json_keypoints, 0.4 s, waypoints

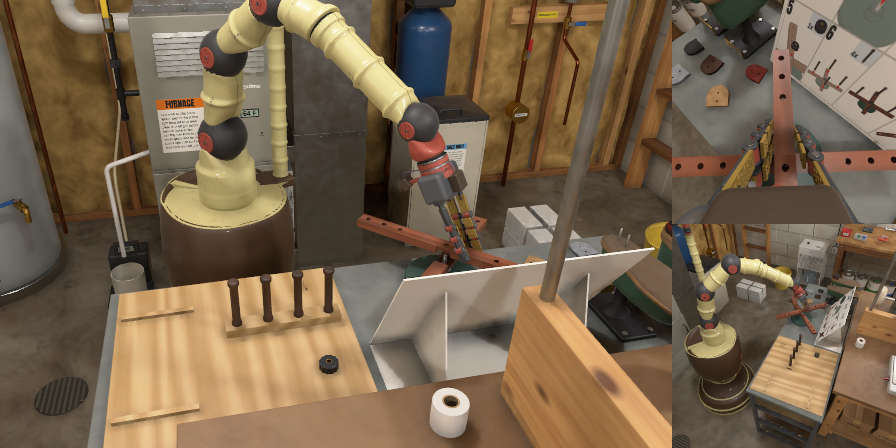R 690 275 105, 43 22 -88, 45 -89 0, 31. Base. Camera 1447 -495 793, -73 44 -52, 51 86 1
{"arm": {"points": [638.5, 248.8, 210.4, 678.5, 297.5, 105.2, 701.6, 251.7, 105.3]}, "base": [0.0, 0.0, 0.000]}

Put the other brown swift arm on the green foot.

{"arm": {"points": [638.2, 248.8, 199.2, 680.8, 293.1, 94.1, 699.3, 256.0, 94.0]}, "base": [0.7, 0.2, 0.000]}
